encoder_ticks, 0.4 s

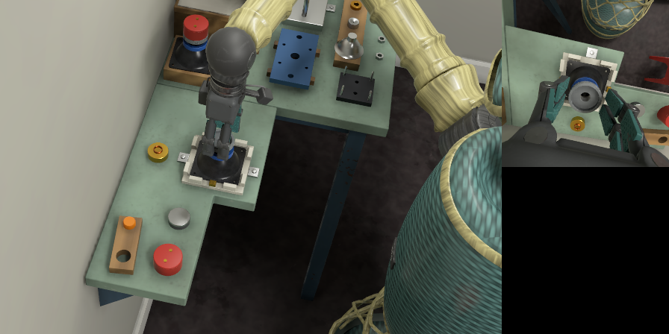R joints 115 48 86 123 111 93 -100, 574 -133 94, 1 0 -100, 9 100 0, 64. Torso joints 429. Camera 439 853 1273, 4 -62 -79, -98 -18 9
3354,2595,3030,3442,3315,3111,905,64,429

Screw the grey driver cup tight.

3308,2596,3083,3439,3305,3146,358,64,429
